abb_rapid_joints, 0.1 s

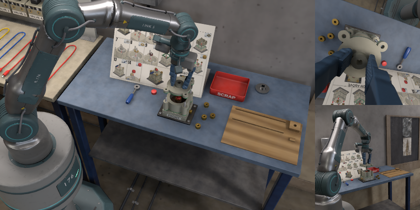R joints -39 27 86 3 70 -51, 463 369 164, -9 0 -100, -100 1 9, 32. Torso joints 110. Base. Camera 730 -508 1055, -24 62 -75, 94 35 -1
MoveAbsJ [-39.0,27.5,86.2,3.5,70.0,-51.5], vmax, fine, tool0;
g_MoveTo 31.5;
Set_torso [110.0];
Set_base [0.0,0.0,0.0];

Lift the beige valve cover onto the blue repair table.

MoveAbsJ [-40.9,23.0,91.0,3.6,69.7,-49.7], vmax, fine, tool0;
g_MoveTo 19.8;
